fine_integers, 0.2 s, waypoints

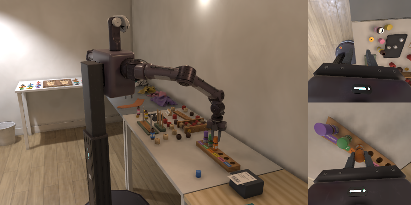R 487 -478 106, 5 3 -100, 48 -88 0, 28. L 333 388 191, 0 0 -100, 94 -35 0, 40. Base. Camera -637 -1522 809, 52 80 -30, 84 -54 0
48699,-47751,10641,-30306,-7676,-880,2778,33329,38782,19081,-25763,-17978,-24,3969,0,0,0

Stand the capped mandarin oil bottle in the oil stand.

49041,-47565,8923,-30396,-7778,-36,0,33361,38825,19035,-25767,-17979,-4,3969,4,51,4
